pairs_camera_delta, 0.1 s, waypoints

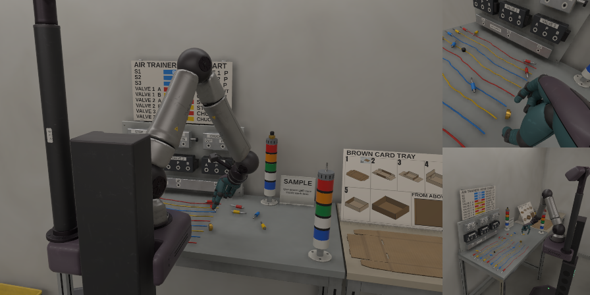R -24 196 1357, -43 88 20, -4 -23 97, 30, tips 15 15 124, 15 78 126, 6 44 74, -10 40 66, -21 39 60. Base. Camera 641, 1 -97 -24

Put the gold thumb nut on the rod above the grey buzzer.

position x=-39 y=+56 z=+17 rotation rx=+0.0 ry=-6.9 rz=-1.6 grip=-1 thumb thumb_x=+0 thumb_y=+0 thumb_z=+0 index index_x=+0 index_y=+0 index_z=+0 ring ring_x=+0 ring_y=+0 ring_z=+0 little little_x=+0 little_y=+0 little_z=+1 | base forward=+0 left=+0 turn_left=+0.0
